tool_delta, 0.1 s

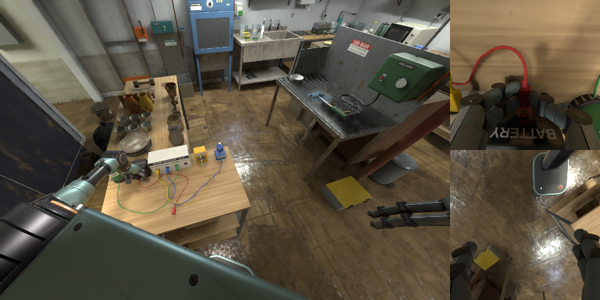R 392 335 69, 0 100 0, -95 0 31, 126, tips 0 -75 146, 12 74 147, -12 74 147. L -497 765 433, -4 99 15, -97 0 -26, 9, tips 0 12 144, 12 -14 146, -12 -13 146. Base. Camera 824, 0 77 64, 100 0 0

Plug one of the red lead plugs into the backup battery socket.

R500500500 L491501501500500500491t500463473i500535479m500536478
